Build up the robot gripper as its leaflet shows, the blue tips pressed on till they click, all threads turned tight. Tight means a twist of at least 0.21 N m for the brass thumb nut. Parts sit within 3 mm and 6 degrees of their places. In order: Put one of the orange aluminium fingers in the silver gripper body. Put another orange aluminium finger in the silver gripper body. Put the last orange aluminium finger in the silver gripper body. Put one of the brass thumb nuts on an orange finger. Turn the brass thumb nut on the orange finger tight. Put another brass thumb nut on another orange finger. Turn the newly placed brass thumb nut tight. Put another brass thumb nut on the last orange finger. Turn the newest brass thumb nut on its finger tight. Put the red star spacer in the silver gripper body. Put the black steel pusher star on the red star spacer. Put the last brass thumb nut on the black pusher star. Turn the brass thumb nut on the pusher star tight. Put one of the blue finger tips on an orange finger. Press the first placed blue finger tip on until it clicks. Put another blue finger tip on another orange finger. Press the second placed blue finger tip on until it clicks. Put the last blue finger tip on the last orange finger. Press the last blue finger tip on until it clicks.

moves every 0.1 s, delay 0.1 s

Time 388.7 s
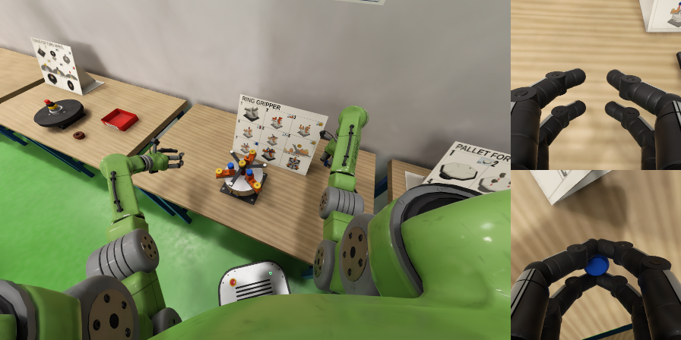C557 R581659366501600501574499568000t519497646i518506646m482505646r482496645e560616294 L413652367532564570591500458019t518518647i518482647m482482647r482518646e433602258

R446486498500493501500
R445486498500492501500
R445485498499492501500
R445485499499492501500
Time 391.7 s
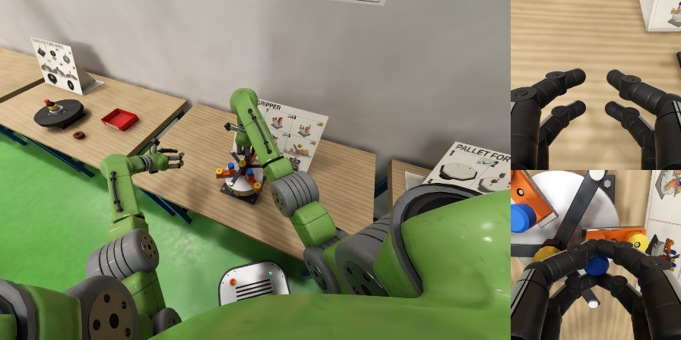C557 R492643364500600502539498592000t519497646i518506646m482505646r482496645e525600296 L413652367532564570591500458019t518518647i518482647m482482647r482518646e434602258

hold
hold
R500498499
R500497499501500499500
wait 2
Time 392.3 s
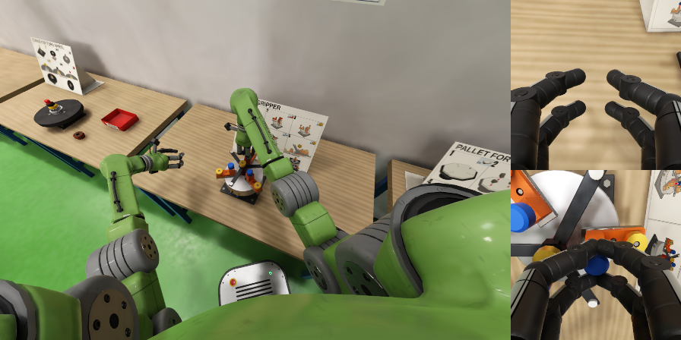C557 R492643365501600502539498592000t519497646i518506646m482505646r482496645e525600296 L413652367532564570591500458019t518518647i518482647m482482647r482518646e434602258

hold
R500500499500500501500
hold
hold
hold
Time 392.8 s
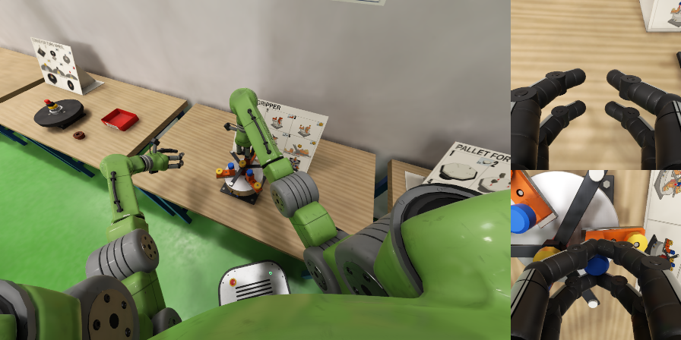C557 R492643364500600503539498592000t519497646i518506646m482505646r482496645e525600296 L413652367532564570591500458019t518518647i518482647m482482647r482518646e434602258

R501500499
R501501499501500500500
R501502499
R501502498
hold
